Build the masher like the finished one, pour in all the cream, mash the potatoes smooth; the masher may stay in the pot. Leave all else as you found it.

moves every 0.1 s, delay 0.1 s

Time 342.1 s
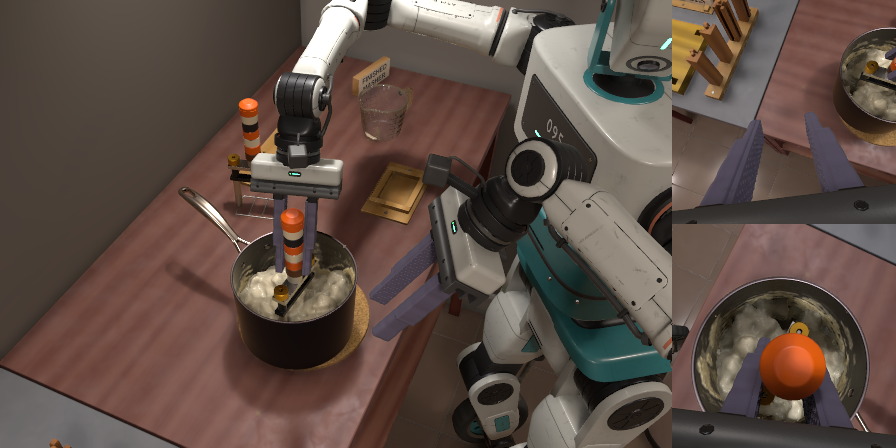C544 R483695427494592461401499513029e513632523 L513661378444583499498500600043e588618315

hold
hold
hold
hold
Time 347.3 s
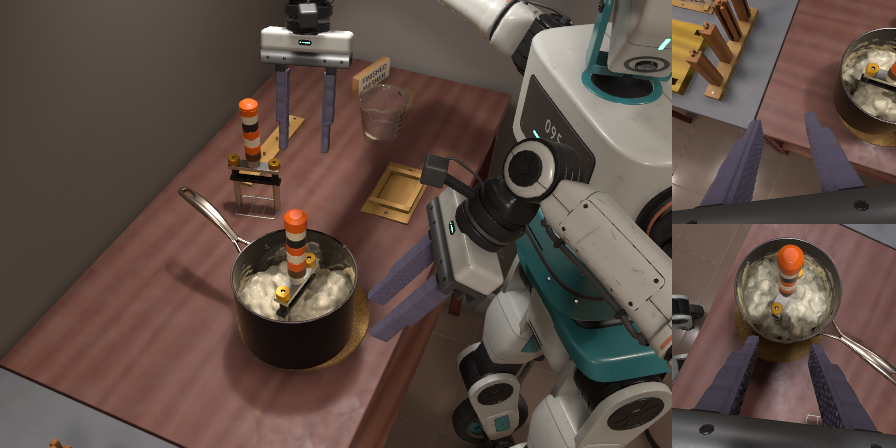C544 R488661459495593463401500513052e526621546 L512662378444583499498500600043e588618315

hold
hold
hold
hold
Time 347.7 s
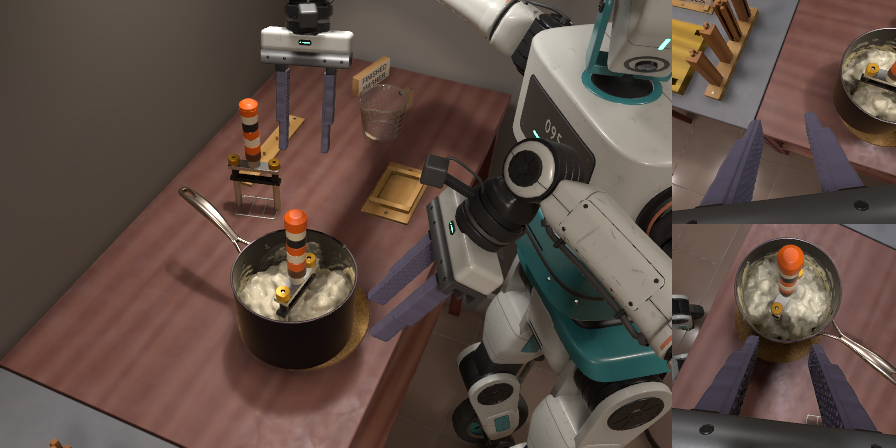C544 R488661459495593463401500513052e526621546 L512662378444583499498500600043e588618315

hold
hold
hold
hold
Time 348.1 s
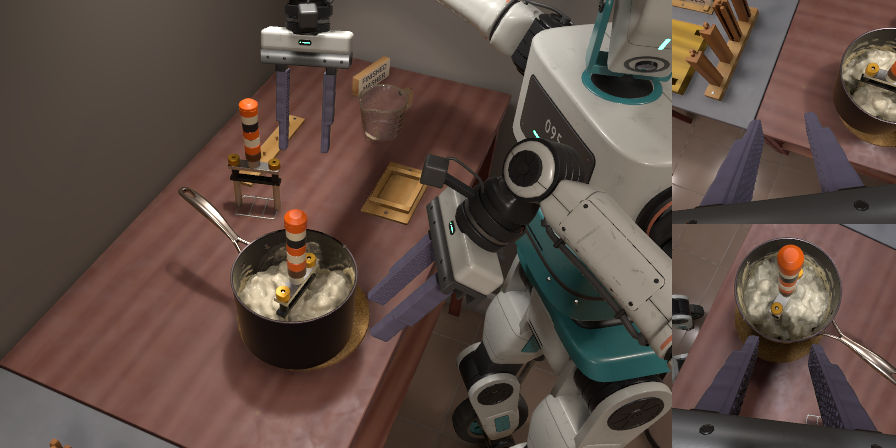C544 R488661459495593463401500513052e526621546 L512662378444583499498500600043e588618315

done
